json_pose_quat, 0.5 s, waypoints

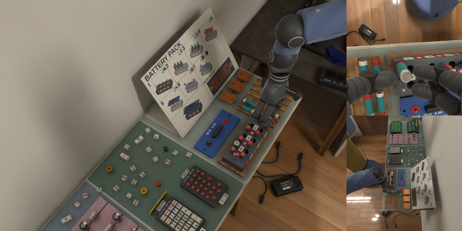R 693 -155 106, -15 12 -98, -39 91 17, 23, tips 0 -24 159, 15 22 160, -15 22 160. Base. Camera 227 318 1092, 53 -15 -83, -40 -91 -9
{"arm": {"position": [0.693, -0.155, 0.106], "rotation": [0.063, 0.202, -0.974, -0.074], "gripper": 0.023, "thumb": [0.000, -0.024, 0.159], "index": [0.015, 0.022, 0.160], "middle": [-0.015, 0.022, 0.160]}, "base": [0.000, 0.000, 0.000]}

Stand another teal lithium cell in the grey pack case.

{"arm": {"position": [0.692, -0.155, 0.091], "rotation": [0.008, 0.255, -0.967, -0.030], "index": [0.015, 0.021, 0.160], "middle": [-0.015, 0.021, 0.160]}}
